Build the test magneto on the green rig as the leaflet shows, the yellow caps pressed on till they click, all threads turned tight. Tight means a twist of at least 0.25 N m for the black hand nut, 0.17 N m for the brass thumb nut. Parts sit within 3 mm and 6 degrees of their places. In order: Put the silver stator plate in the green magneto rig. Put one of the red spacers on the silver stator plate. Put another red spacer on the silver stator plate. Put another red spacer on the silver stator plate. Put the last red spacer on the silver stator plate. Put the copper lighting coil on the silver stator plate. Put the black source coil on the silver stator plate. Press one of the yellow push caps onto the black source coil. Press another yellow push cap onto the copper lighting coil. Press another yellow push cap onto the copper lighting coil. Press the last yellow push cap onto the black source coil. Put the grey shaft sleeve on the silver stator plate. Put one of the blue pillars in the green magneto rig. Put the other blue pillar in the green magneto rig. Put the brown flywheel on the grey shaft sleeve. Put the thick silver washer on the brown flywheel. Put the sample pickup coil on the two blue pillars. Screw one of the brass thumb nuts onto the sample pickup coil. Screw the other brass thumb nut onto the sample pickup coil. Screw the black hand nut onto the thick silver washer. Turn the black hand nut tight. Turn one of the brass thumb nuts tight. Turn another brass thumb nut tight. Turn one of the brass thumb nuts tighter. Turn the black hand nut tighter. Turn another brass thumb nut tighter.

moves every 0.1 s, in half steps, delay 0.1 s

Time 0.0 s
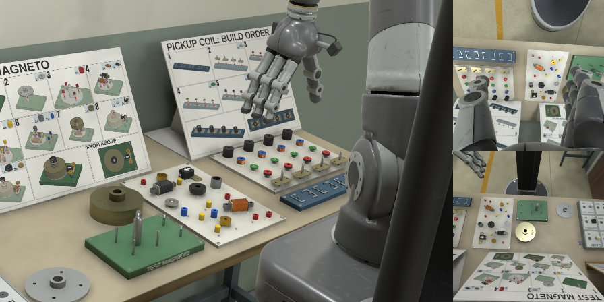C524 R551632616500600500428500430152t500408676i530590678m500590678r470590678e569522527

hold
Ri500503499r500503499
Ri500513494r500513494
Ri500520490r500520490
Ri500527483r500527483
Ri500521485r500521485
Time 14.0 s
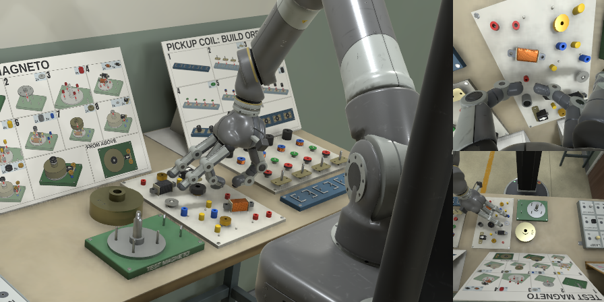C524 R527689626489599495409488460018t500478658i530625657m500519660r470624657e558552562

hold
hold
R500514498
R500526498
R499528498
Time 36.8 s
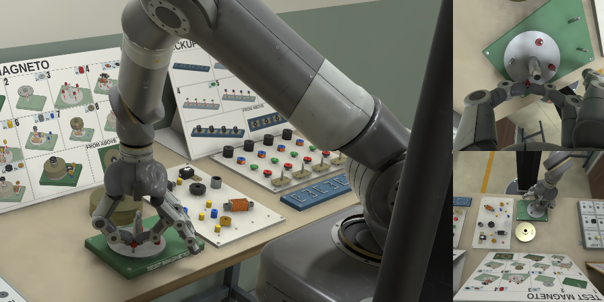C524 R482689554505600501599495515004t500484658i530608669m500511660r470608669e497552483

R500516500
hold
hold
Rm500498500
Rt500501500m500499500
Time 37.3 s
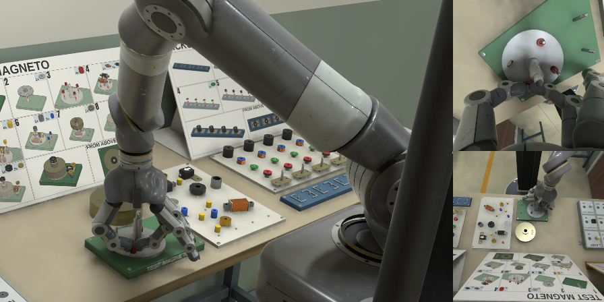C524 R482691554505600501599495515004t500484657i530608669m500511660r470608669e496553484

Rt500499500m500501500
Rt500498500m500502500
Rt500496500m500504500
Rt500495500m500505500
Ri500508495m500506500r500508495
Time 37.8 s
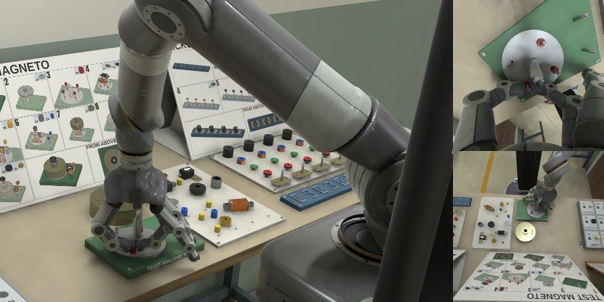C524 R482691554505600501599495515011t500481658i530608669m500515660r470608669e496553484

Ri500512492r500512492
Ri500512491r500512491
Ri500508493r500508493
R502496500r500505496
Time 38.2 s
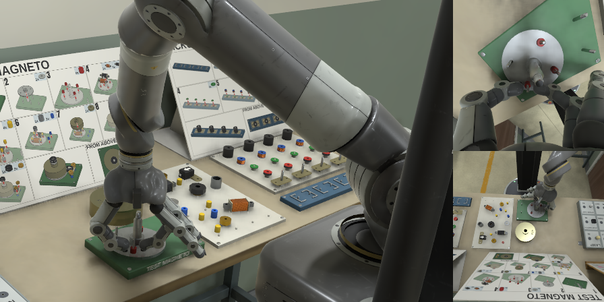C524 R482691554505600501599495515017t500479657i530621660m500519660r470621660e496553484

R500482500i500503497r500503497
R500464500
R501440506500498500500
R499424520500494500500i500501499r500505496
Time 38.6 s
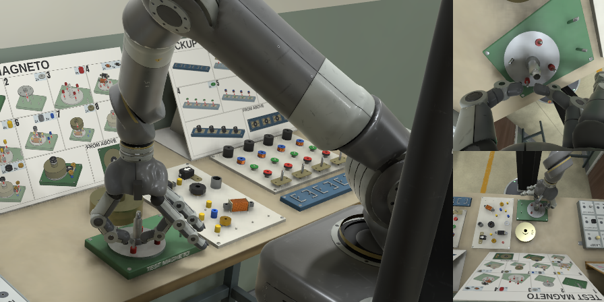C524 R482683555505600501599495515018t500478657i530624657m500519660r470620661e500549482

R498432557500482498500r500505496
R498452592499470498500
R496486618499462496500
R495514629501460496500r500501499
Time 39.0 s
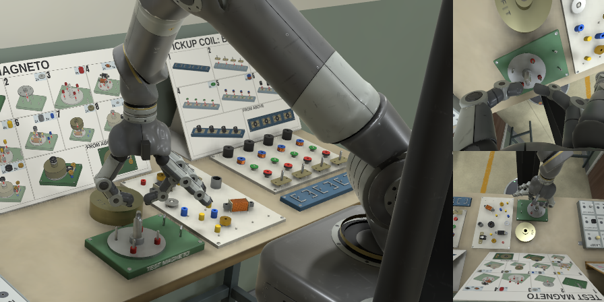C524 R482672573506600502593494535018t500478657i530625657m500519660r470624658e502547494

R497528629503460497500
R497528631502458499500
R497528631502458499500e494556599
R495528629504460499500
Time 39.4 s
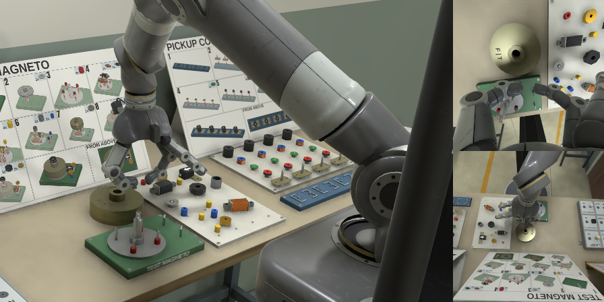C524 R481678601508600505578491562018t500478657i530625657m500519660r470625657e499558517

R494528624504460499500
R496526616504462501500
R498524600504468501500
R498522578504476501500
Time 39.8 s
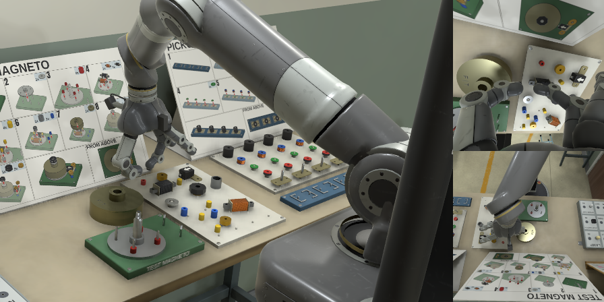C524 R480684627508599508557489581018t500478657i530625657m500519660r470625657e502571536

R496526549503484503500
R496530524503492503500
R498520508
hold
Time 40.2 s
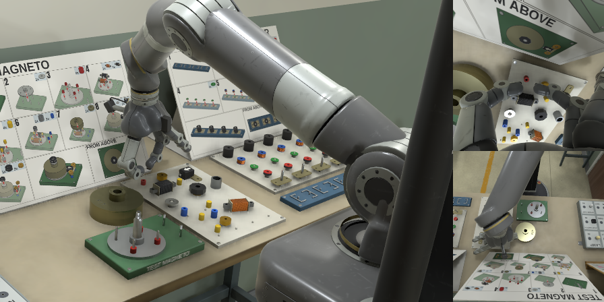C524 R480689634506599510551488585018t500478657i530625657m500519660r470625657e503577542

hold
hold
R500514498
R502526499
